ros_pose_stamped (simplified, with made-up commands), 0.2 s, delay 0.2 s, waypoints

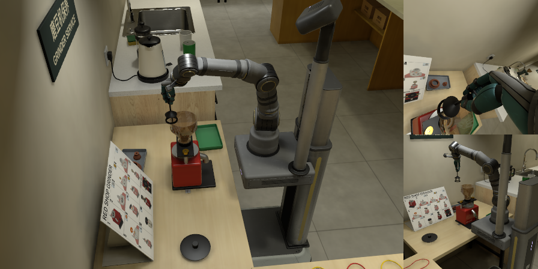R 464 71 473, 0 0 -100, 56 -83 0, 8, tips 13 30 104, 21 50 106, 5 51 105. Base. Camera 433 1270 1252, -6 -78 -62, -100 8 -1
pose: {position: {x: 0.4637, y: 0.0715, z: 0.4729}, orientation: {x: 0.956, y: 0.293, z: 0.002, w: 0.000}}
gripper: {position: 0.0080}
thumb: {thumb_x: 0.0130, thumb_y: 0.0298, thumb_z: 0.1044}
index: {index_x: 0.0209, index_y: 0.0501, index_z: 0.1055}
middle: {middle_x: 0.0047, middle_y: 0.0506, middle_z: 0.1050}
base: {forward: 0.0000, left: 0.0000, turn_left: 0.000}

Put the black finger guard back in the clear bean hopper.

pose: {position: {x: 0.4176, y: 0.0092, z: 0.5177}, orientation: {x: 0.959, y: 0.284, z: 0.003, w: 0.002}}
gripper: {position: 0.0000}
thumb: {thumb_x: 0.0148, thumb_y: 0.0412, thumb_z: 0.1007}
index: {index_x: 0.0192, index_y: 0.0446, index_z: 0.1035}
middle: {middle_x: 0.0046, middle_y: 0.0458, middle_z: 0.1031}
base: {forward: 0.0007, left: -0.0001, turn_left: 0.000}
